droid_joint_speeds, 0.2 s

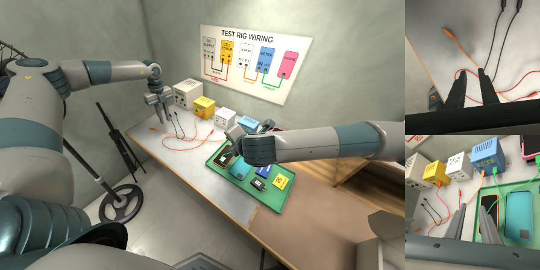R joints 90 15 -100 128 -145 83 148, 569 86 1006, 67 33 -66, -22 -76 -61, 29. L joints 103 58 -113 85 -78 79 87, 631 462 955, -2 -7 -100, 89 -45 1, 26. Torso joints 715. Base. Head 23 44. Camera 132 34 1445, 66 28 -69, 39 -92 0

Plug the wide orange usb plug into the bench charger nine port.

[-0.10, 0.05, 0.00, 0.18, -0.25, 0.05, 0.14, 0.78, -0.03, -0.02, -0.24, -0.16, -0.35, -0.06, 1.28, 0.80, 0.009, 0.000, 0.000, 0.00, 0.00, 0.00]
